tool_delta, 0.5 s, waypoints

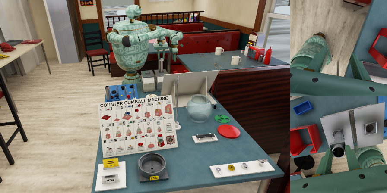R 121 496 1685, 0 100 0, -99 0 -11, 30. L 269 600 1943, 0 100 0, 12 0 -99, 56. Base. Camera 778, -2 46 89, 100 4 0

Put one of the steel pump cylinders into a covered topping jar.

R500500560500500499471 L501499499500500501500 B500500500
